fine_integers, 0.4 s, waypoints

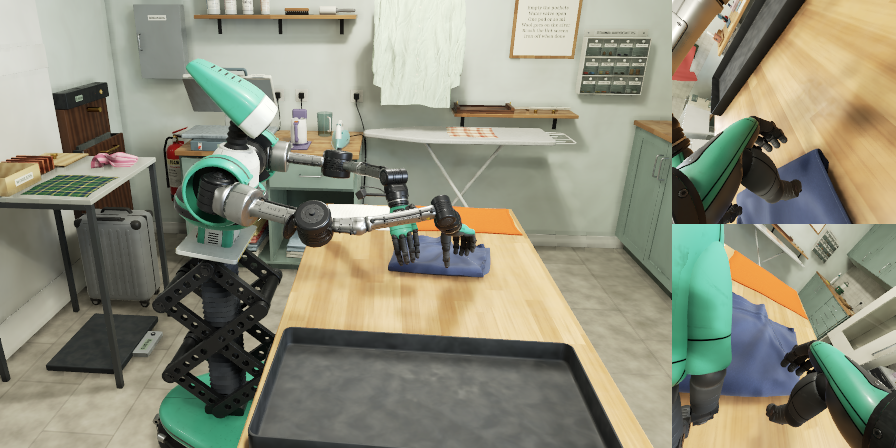R 706 -157 212, 7 10 -99, 47 88 12, 60, tips 15 9 124, 21 84 125, 4 84 125, -12 85 121, -28 87 109. L 563 -149 211, 20 16 -97, -6 99 15, 60, tips 15 -10 124, 21 -84 125, 4 -84 125, -12 -85 122, -27 -87 109. Base. Camera 510 -1627 879, -9 93 -37, 100 9 0
70579,-15696,21164,7506,30049,1804,6004,1513,939,12422,2088,8441,12521,390,8446,12546,-1239,8451,12139,-2797,8720,10900,56284,-14862,21123,-633,29242,2291,5952,1487,-953,12417,2082,-8429,12545,394,-8382,12493,-1239,-8468,12194,-2733,-8675,10932,0,0,0

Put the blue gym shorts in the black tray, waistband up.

70602,-15685,16910,7508,30040,1790,6003,1518,939,12424,2091,8422,12521,395,8496,12546,-1271,8490,12207,-2791,8725,10898,56306,-14873,16845,-635,29236,2244,5981,1489,-940,12416,2078,-8448,12545,397,-8400,12496,-1236,-8486,12195,-2722,-8674,10932,1,-4,-1
